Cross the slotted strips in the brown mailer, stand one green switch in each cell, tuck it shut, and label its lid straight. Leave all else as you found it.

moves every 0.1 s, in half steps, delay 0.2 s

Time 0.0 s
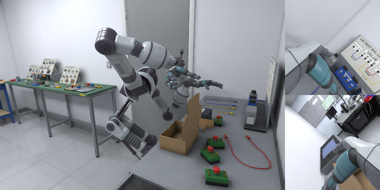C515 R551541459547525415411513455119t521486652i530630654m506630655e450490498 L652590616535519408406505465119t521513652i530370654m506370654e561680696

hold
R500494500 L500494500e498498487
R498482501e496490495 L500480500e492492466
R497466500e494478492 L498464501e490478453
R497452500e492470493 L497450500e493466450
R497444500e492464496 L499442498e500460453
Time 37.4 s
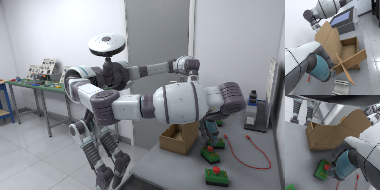C515 R569600416516599505478499598024t522536653i530580654m506581655e462555408 L569584497497600491498509600000t520452652i526435654m505435654e566543641

L461506457502452499500
L463508457500452497500t503475489i503519492
L463510457500450497500
L462514456500450497500i500518492m501508496
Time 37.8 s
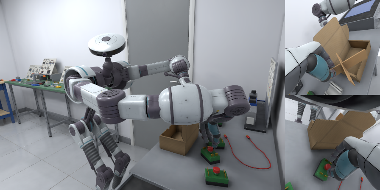C515 R570602417513599504475499597024t522536653i530580654m506581655e468555411 L562585490500600491467508594000t520452652i526435654m505435654e568538634

L462516456500450497500i494512495e517480395
L463520457502448496500e514480385
L469522458502452496500t506474490i498514494m501510495e511488387
L477524459502462496500e505494396
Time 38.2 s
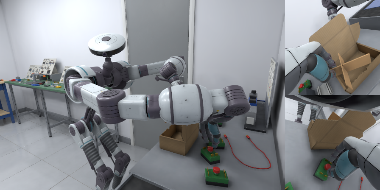C515 R570602417513599504475500597024t522536653i530580654m506581655e467555411 L554588481504600492435509576000t518452652i531437654m505433655e572535616

L491520462503476498500
L501516464502488499500
L505512474
L503506488
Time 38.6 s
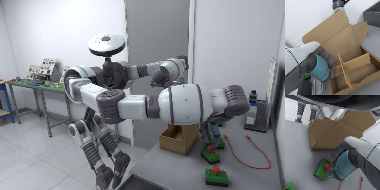C515 R570602417513599504475500597024t522536653i530580654m506581655e467555411 L549592471508600494417510554000t519452652i531436654m505433655e573533595

hold
hold
Lt507475490i497516493
hold
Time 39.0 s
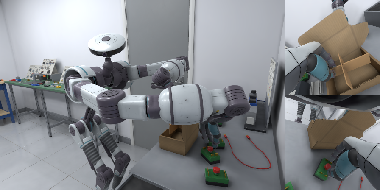C515 R570602417513599504475500597024t522536653i530580654m506581655e467555411 L550593469508599494416510554000t519452652i531436654m505433655e573534591

hold
R498500501
hold
Lt508474489
